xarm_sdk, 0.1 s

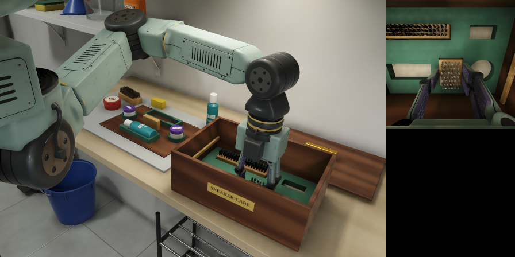R 545 -241 43, 0 0 -100, 7 -100 0, 49. Base. Camera 72 -437 462, 69 53 -49, 62 -79 3
arm.set_servo_cartesian([544.6, -240.6, 43.4, 179.9, -0.2, 3.8])
arm.set_gripper_position(346)
base.move(0.0, 0.0, 0.0)

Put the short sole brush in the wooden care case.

arm.set_servo_cartesian([544.6, -240.7, 43.6, 180.0, 0.3, 3.8])
arm.set_gripper_position(454)
base.move(0.0, -0.1, 0.0)
